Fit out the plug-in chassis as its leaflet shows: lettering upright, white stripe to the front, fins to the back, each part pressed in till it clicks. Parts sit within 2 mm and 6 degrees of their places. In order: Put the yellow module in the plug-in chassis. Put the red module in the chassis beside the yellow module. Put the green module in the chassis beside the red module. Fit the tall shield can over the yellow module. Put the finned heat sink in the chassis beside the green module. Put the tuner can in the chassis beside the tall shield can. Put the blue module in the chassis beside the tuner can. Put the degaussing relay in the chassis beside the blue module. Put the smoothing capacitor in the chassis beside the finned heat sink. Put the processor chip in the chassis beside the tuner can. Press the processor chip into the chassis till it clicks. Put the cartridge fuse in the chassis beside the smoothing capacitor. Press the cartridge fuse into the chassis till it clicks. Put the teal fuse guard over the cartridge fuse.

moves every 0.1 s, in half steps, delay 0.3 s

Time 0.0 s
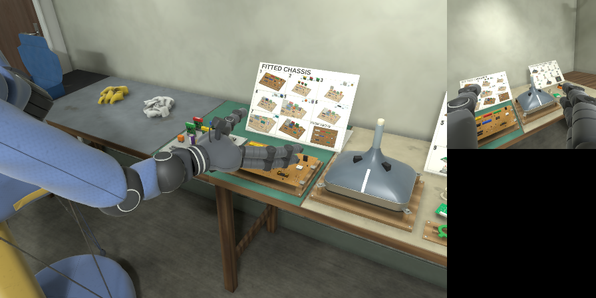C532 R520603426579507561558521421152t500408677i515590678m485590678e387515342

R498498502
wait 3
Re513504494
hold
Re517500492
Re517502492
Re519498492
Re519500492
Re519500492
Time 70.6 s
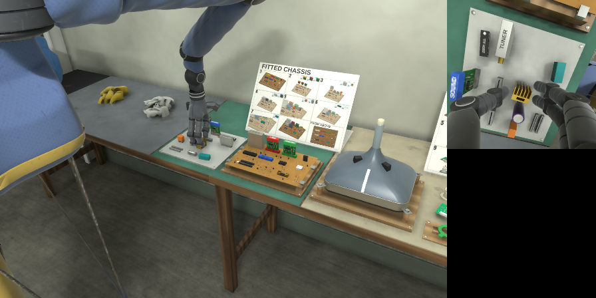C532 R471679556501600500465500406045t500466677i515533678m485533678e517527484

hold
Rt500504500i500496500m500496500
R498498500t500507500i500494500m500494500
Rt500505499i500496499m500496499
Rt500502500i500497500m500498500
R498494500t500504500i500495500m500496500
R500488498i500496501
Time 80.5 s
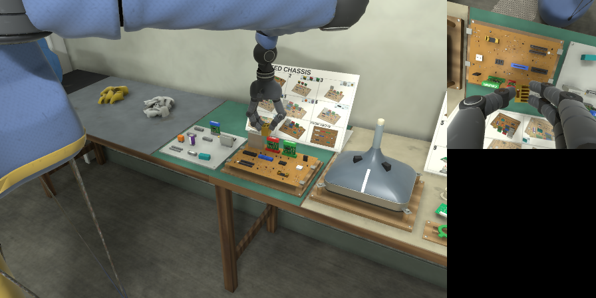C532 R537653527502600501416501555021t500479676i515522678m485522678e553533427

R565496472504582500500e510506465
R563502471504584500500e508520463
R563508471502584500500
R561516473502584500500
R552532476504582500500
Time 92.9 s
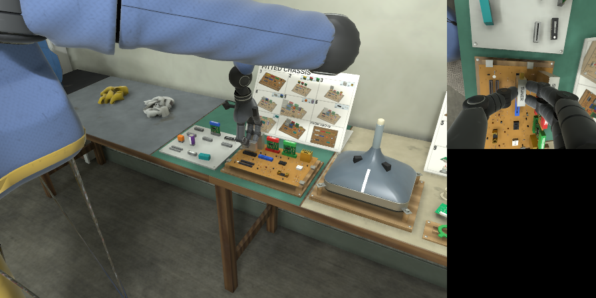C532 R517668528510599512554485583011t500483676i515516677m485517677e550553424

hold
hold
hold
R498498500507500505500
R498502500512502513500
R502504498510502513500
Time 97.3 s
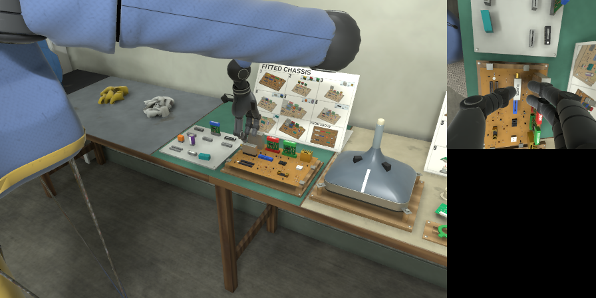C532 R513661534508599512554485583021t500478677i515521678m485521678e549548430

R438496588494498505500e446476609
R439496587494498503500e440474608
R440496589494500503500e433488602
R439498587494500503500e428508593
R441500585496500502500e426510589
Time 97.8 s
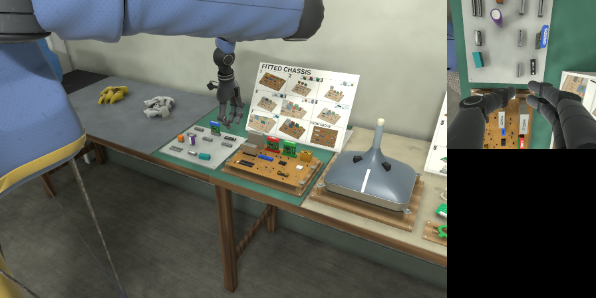C532 R499660557505600506554492584021t500477676i515521678m485521678e536541459

R450510572496500502500e430512574
R460522555496500502500
R476528533
R486526518500498500500
R495518507
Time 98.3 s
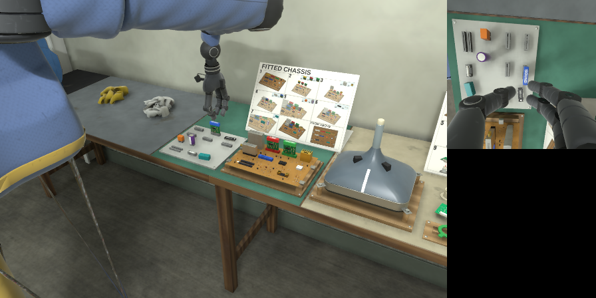C532 R485662577501600500554499584021t500477676i515521678m485521678e518543480

R496510502
R496504500
R496500500
hold
hold
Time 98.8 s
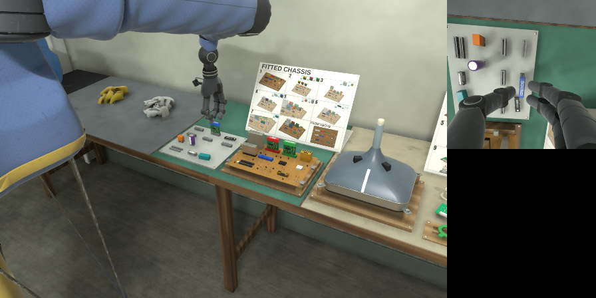C532 R484667580501600500554499584021t500477676i515521678m485521678e514546483

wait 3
R498506500498502500500t500501500i500499500
R498514500
R498520500
R498518500
R498512500
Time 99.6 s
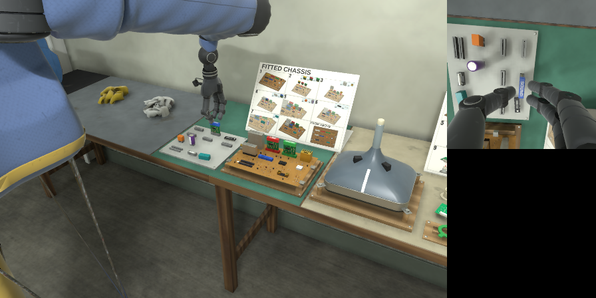C532 R484668580501600500554500584021t500478676i515521678m485521678e513547483

R498506500
R500502498
R498500498
hold
hold
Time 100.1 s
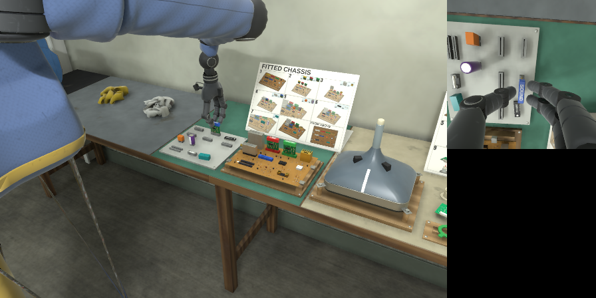C532 R484672580501600499554500584020t500478676i515520678m485521678e512549484

R498498500t500504500i500496500m500495500
R498500500i500495500
Rt500505500i500495500m500495500
R498500498t500505500i500495500m500494500
Rt500505500i500495500m500495500
R498494498t500501500i500499500m500499500
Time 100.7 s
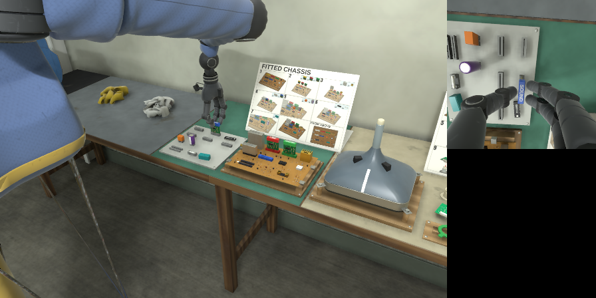C532 R484673580501600500554500584012t500482676i515516678m485516678e512549484

R498486500t500510495i500492496m500492496
R498474498t500520490i500484493m500484493
R501454494t500527486i500479490m500479490e513474494
R508440485e525464487
R524432465i500479490m500479490e543462469
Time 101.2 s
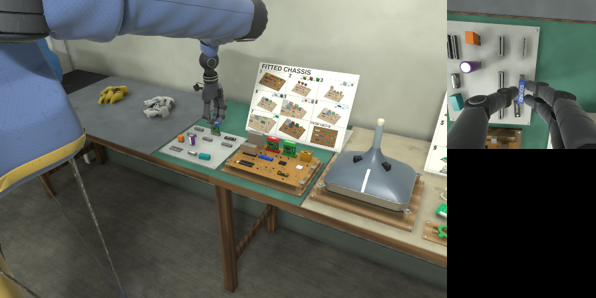C532 R484671580501600500554500584007t500484676i515514678m485514678e513548483

R540434443500500500500e561450451
R556446425e570438440
R563464416500500500500e570452428
R566482410e566476422
R568492408
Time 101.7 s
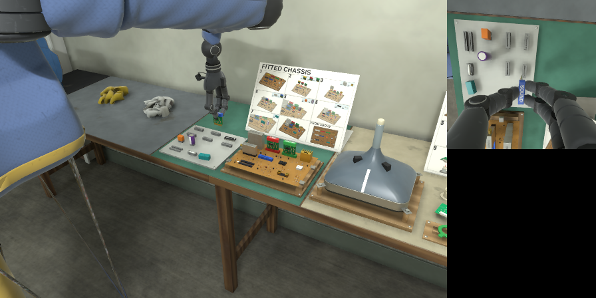C532 R491656571502600501554498584006t500486676i515514678m485514678e527535473

R568498408500500500500
R568498408
R566498410e548494412
R566498410500500498500e544488412
R566496410e542492407
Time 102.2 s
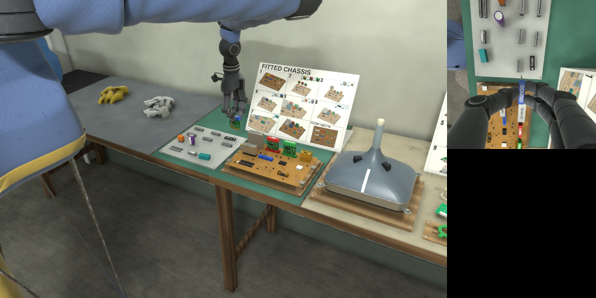C532 R509653548502600502554497584006t500486676i515514678m485514678e544532449

R564500412e536496409
R552518430e524504431
R533538452
R514544478
R503536494
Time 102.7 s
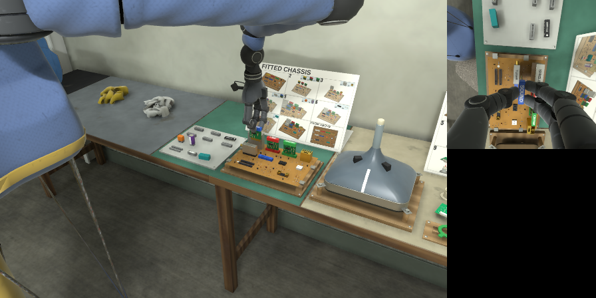C532 R527654524503600502554496584006t500486676i515514678m485514678e554529426

R496526498
R496514500
hold
hold
hold
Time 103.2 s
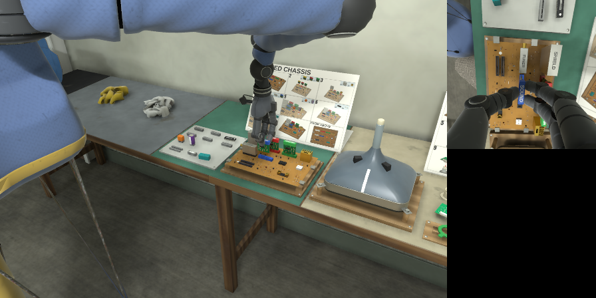C532 R530664520503600502554497584006t500486676i515514678m485514678e554534424

hold
hold
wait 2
R506500495507500505500
R513504492511498509500
R515506490511498509500
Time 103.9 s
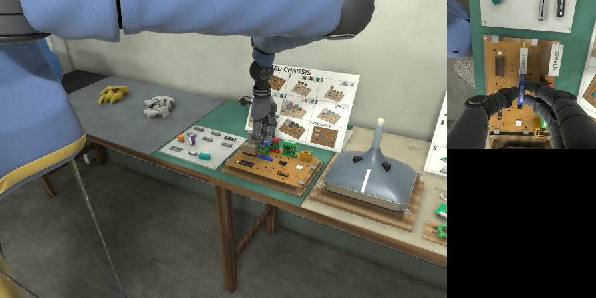C532 R530664520502600502554497584006t500486676i515514678m485514678e554534424

R506504495507498507500
R502506498500500500500
R500510500495500494500
R494510503495500489500
R488510503495500489500
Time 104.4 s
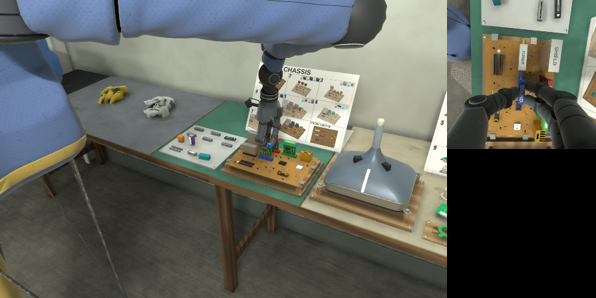C532 R533666519497600508554495584006t500486676i515514678m485514678e556537417

R490508503495500493500
hold
R498506498
hold
hold
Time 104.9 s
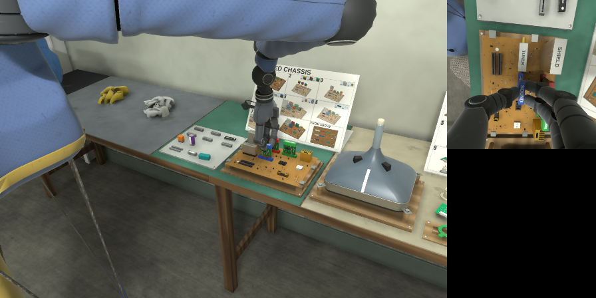C532 R532667520503600504553495584005t500486675i515514678m485514678e554537422

R496512498
R496518498e497508506
R498522498
R498520498
R496520496
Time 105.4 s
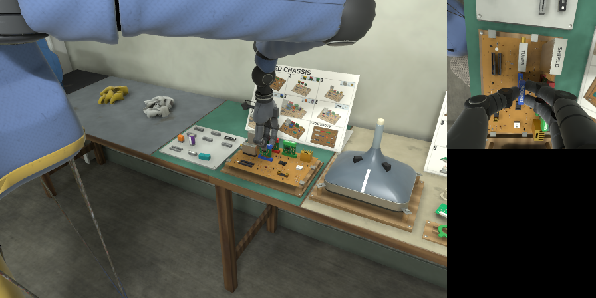C532 R532668520504600504553495584005t500486675i515514678m485514678e554537423

hold
R496510496
R496504496
R496502496
hold
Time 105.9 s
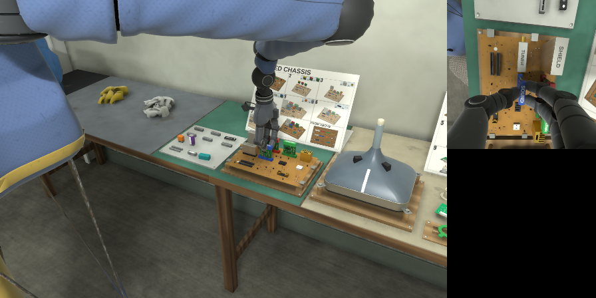C532 R532669520504600504553495584005t500487675i515515678m485514678e554537423

hold
R496500496t500512495i500489496m500489496
R496498496t500500499i500499500m500499500
Rt500499500i500501500m500501500
Rt500498500i500503500m500503500
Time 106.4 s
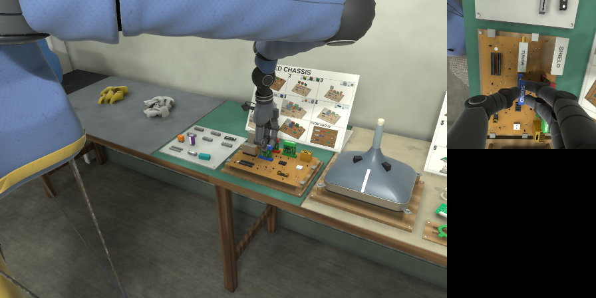C532 R532668520504600504553495584006t500486675i515515678m485515678e554537423

hold
hold
R498486500t500497500i500503500m500504500
R498472500t500494501i500504500m500505500
R498452500t500494501i500504500
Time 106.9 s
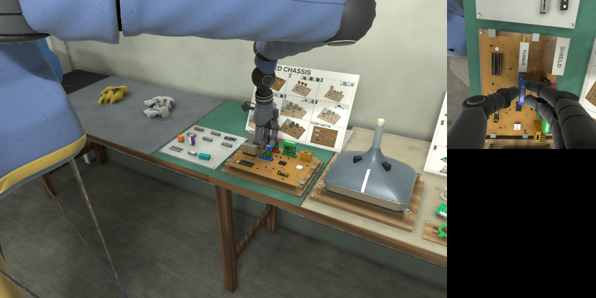C532 R532669520503600504553495584012t500483675i515518678m485518678e554537422

R490442503e504470502
R462446518502500498500t500497500e497476523
R432462538i500501500e489488542
R407480551502500498500t500499500e479502563
R402492555504500496500e474512569
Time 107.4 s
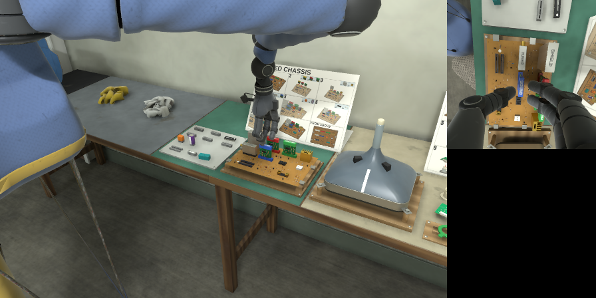C532 R529658521504600505553494584023t500477676i515522678m485522678e555531423

R398498558504500496500e470516572
R398498556504500498500e466514574
R400496556504500498500
R398498556506500497500
R398498556e454520576
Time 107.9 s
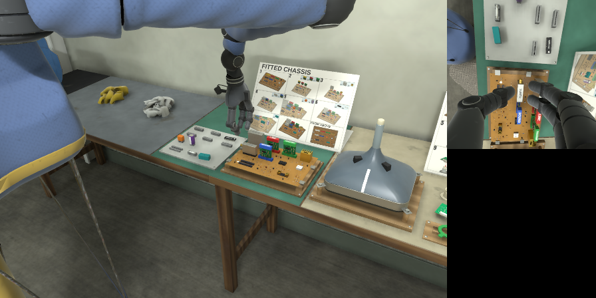C532 R505655535507599508553490584024t500476676i515522678m485522678e548533441

R400498556504500498500e451514578
R400496558506500497500e447510579
R398500556506500497500e442516577
R400504556506500497500e438518575
R402512555506500497500e434522574
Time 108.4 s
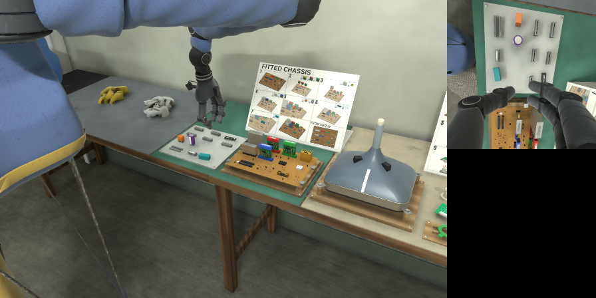C532 R479655550509599512553485583024t500476676i515523678m485522678e535536462

R405528553506500497500e431532568
R411544548504500498500e430542560
R428554538504500498500e441546545
R447558526506500497500e453544530
R471550513
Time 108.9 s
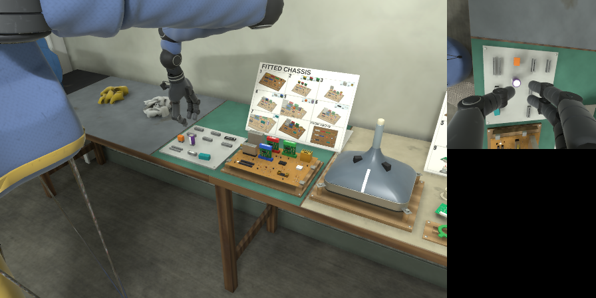C532 R454661565511598515553481583024t500476676i515523678m485522678e517542481

R487538506
R494526503
R498514500502500500500
hold
R498500498
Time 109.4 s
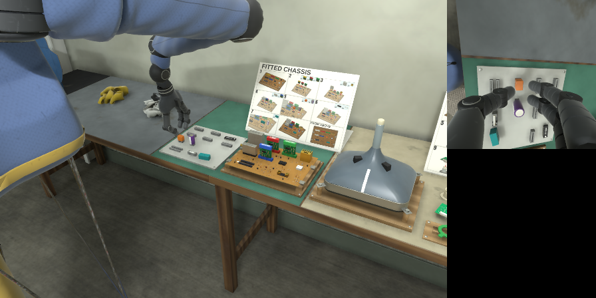C532 R447674569512598517553479582024t500476676i515523678m485522678e509551485

hold
hold
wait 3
R496508502
R496518504
R496524502
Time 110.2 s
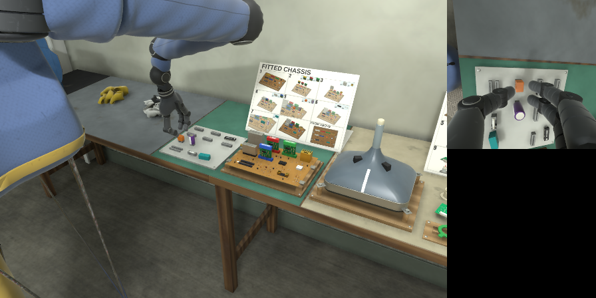C532 R447674569512598518553478582024t500476676i515523678m485522678e509551485

R498522500
R500516500
R500510500
R498504498
hold
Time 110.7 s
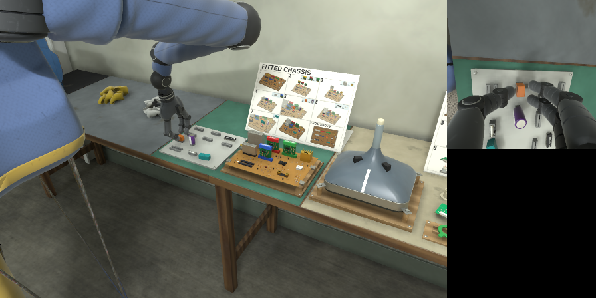C532 R447680569512598518553479582024t500476676i515523678m485522678e508555485

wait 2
R498500500t500504500i500495500m500495500
hold
R498500500t500504500i500495500m500495500
R498500500t500504500i500495500m500495500
Rt500501500i500495500m500495500
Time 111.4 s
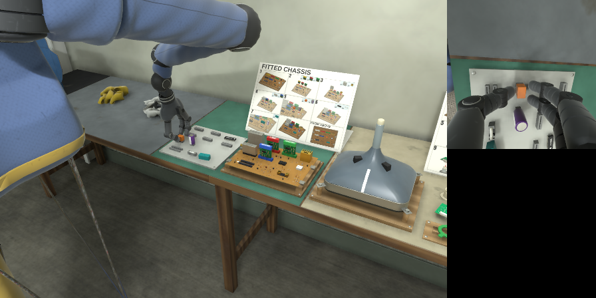C532 R447681569512598518553478582020t500478676i515521678m485521678e508556484

R496496498t500508497i500493497m500493497
R496486498t500518492i500486494m500486494e501486506
R498474500t500524489i500483492m500483492e504482504
R502456498t500522489i500485493m500485493e510476501
R509442493t500523489i500484493m500484493e521468494
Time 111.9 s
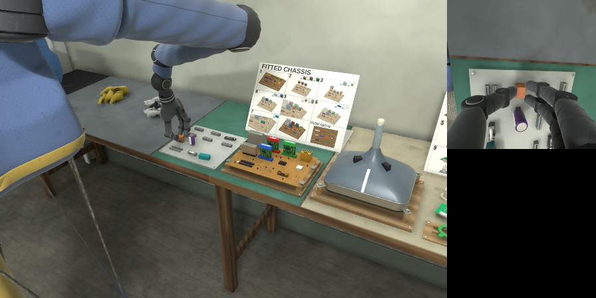C532 R447680569512598518553478582012t500481676i515515677m485515677e508555485

R526430483t500522490e534458484
R545424473498500500500t500523489m500483493e549454470
R566430460e563454453
R579446451496500500500e570460440
R589460448e569470432
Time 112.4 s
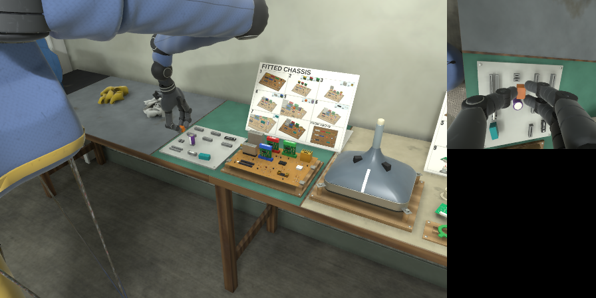C532 R453665566512598518553478582010t500482676i515515677m485515677e516545481

R590474445e568476426
R592486443498500500500e564482422
R592494443e559490419
R592496443498500500500e557492415
R592498443496500500500e553492415
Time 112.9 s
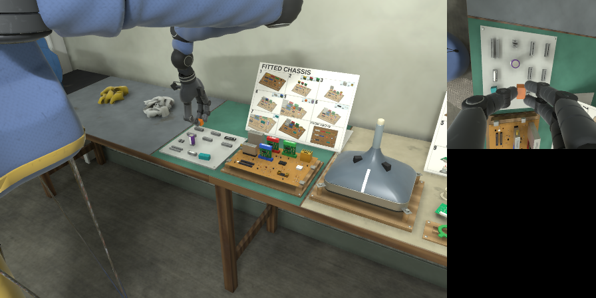C532 R475656552512598517553479583010t500482676i515515677m485515677e534537464

R594498443e551488414
R594498443e546490412
R592496443498500500500e542488413
R592498443e538488413
R592498443e534490414
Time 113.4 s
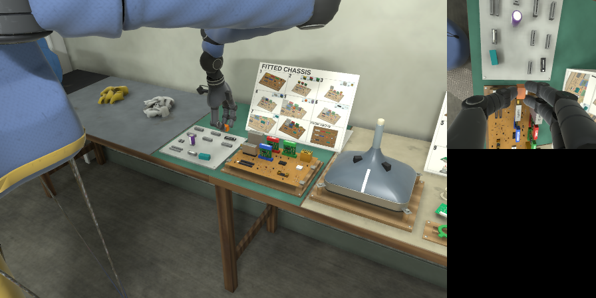C532 R501656537511598515553481583010t500482676i515515677m485515677e547534441

R592498443498500500500e530492414
R594498443e527490416
R592502443e523496417
R588518446498502500500e518504426
R581534451e511512440
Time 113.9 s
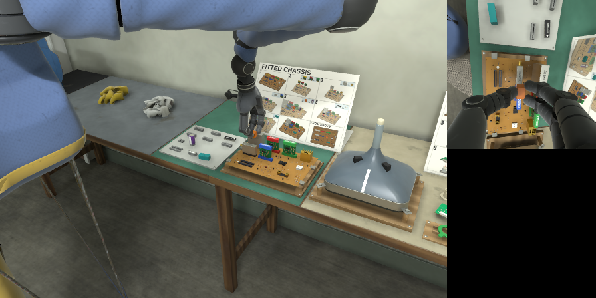C532 R528656521510598514553483583010t500482676i515515677m485515677e556530419

R564548463e505520459
R539554473e501528474
R519548486e497528492
R506536495500500500500
R498522500
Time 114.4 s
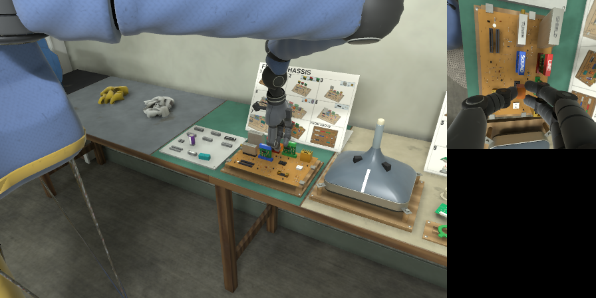C532 R545666511510599513553484583010t500482676i515515677m485515677e559533406

R496512500
hold
hold
R498498498
hold
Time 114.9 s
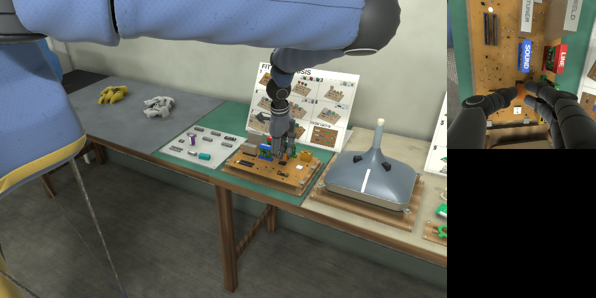C532 R546673510510599513553484583010t500482676i515515677m485515677e558537406

hold
R498496500
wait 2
R498500500500498500500
R498504500
R496506500
R496506500
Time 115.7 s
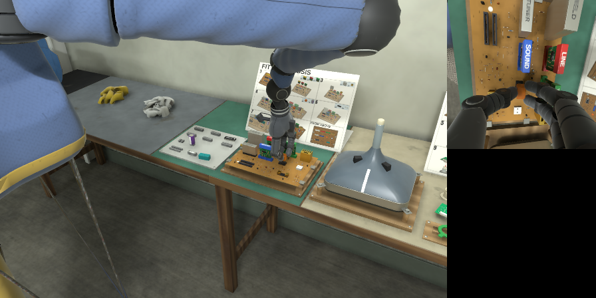C532 R546673510510599513553484583010t500482676i515515677m485515677e558537406

R496506500
R498506500
R498508498
R496510498
R496514498
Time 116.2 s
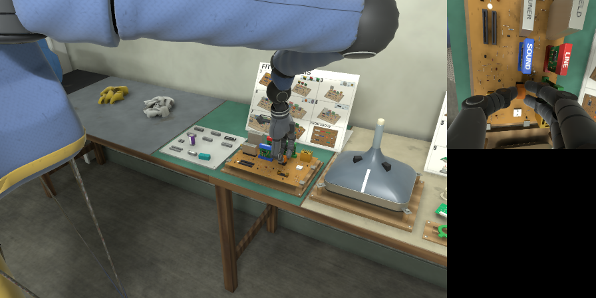C532 R546675510509599513553484584010t500482676i515515677m485515677e558538407

R498518500
R498524500t500523489i500482493m500482493
R498530500t500524488i500481492m500481492
hold
hold
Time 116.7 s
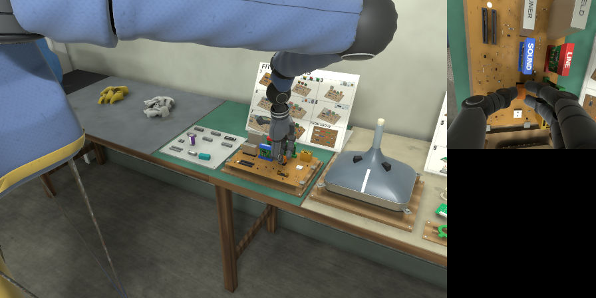C532 R546676510510599513553484583010t500483675i515515677m485515677e558539407

R498516500
R498508500
R498506500e500500502
hold
hold
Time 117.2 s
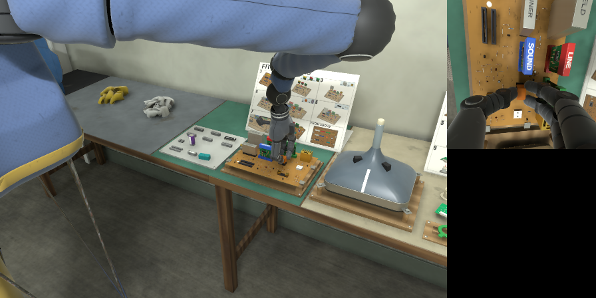C532 R546676510510599513553484584010t500483674i515515676m485515676e558540407

hold
R496496500
R496486500
R496484500
R496486498
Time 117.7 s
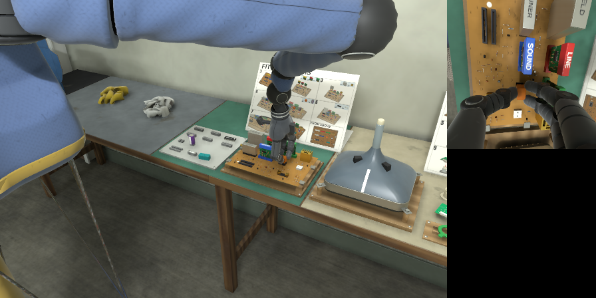C532 R546676510509599513553484584010t500483674i515515676m485515676e558539407

hold
R498494498
R498496500
hold
hold
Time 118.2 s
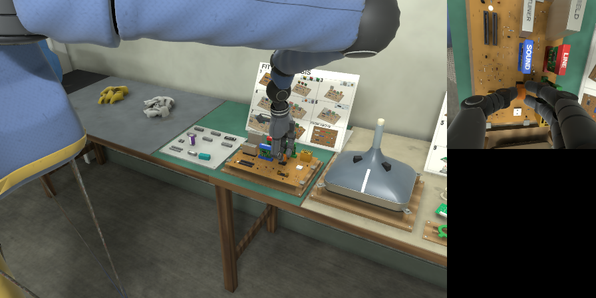C532 R545674510509599513553484584010t500482675i515515677m485515677e558538406

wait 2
R498500498
R498502498500498500500
R498504498
R498504500
R498506500
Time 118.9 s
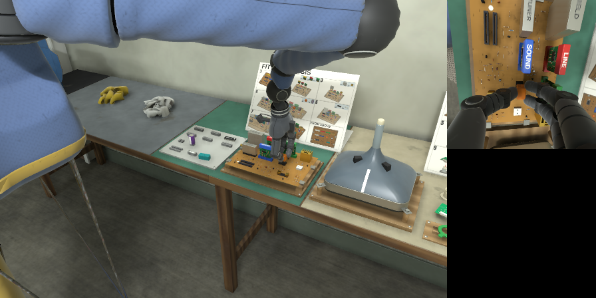C532 R546674510509599513552484584010t500482675i515515677m485515677e558538406

R498508500
R498510498
R498510498
R498514498
R498518498
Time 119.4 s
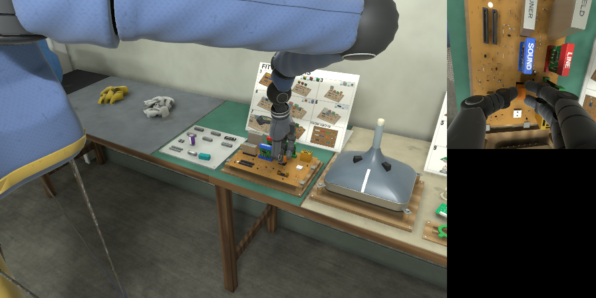C532 R546676510509599513552484584010t500483675i515515677m485515677e558539406

R498524498
R498530498e495514511
R498526500
R498522500
R498512498
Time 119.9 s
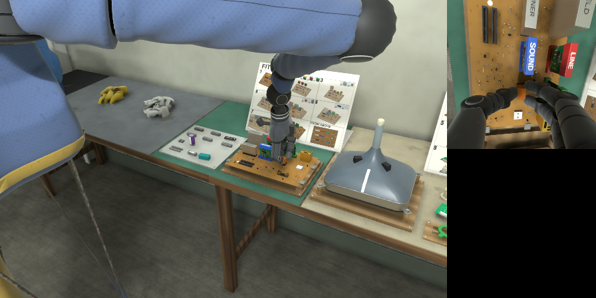C532 R546677510509599513552484584010t500483674i515515676m485515676e558540407

R498504498
R498502498
hold
hold
R498500500t500513496i500490497m500490497
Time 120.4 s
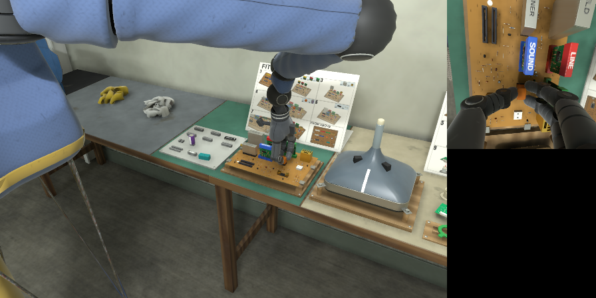C532 R546677510509599513552484584010t500483674i515515677m485515677e558539407

R498498500t500500499i500499500m500499500
Rt500499500i500501500m500501500
Rt500498500i500502500m500502500
Rt500499500
hold
R498496498t500497500i500503500m500503500
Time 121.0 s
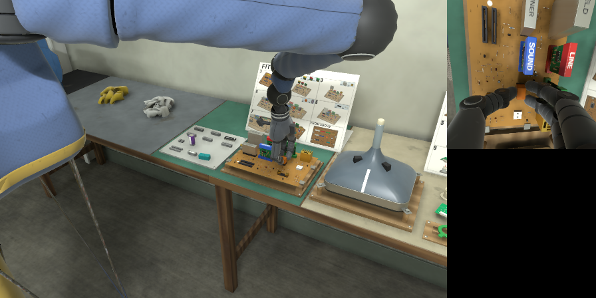C532 R546677510509599513552484584015t500480675i515517677m485517677e558539407

R498486500t500493501i500507500m500507500
R498472500t500492501i500507500m500507500
R496454500t500496501m500506500
R490444503t500498501i500503501m500503501e506472495
R468446518498500500500m500502501e500476520
R438456535496500502500e493486547
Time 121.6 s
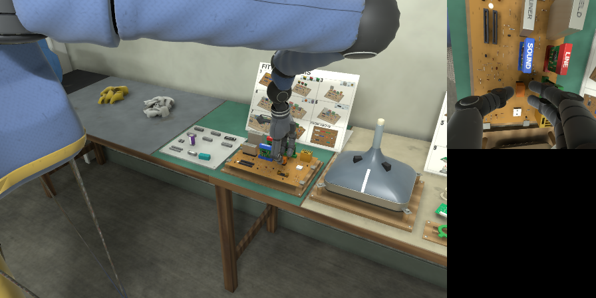C532 R546672510509599513552484584029t500473676i515524677m485524677e558537405

R413476550i500501500e486498570
R404490557494500503500
R402496555494500503500
R402496555496502502500e470516588
R402498555496502502500e468516586
